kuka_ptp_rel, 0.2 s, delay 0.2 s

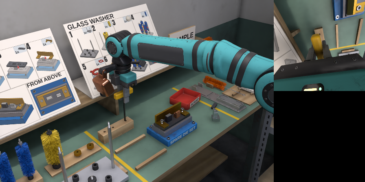R joints -11 19 77 0 84 -81, 836 153 147, 0 0 -100, -100 -4 0, 19. Camera 18 713 749, 69 -53 -50, -62 -78 -4

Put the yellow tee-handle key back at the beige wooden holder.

PTP_REL {A1 0.04, A2 0.22, A3 0.93, A4 0.02, A5 -1.05, A6 -0.05}
GRIP(0.0)
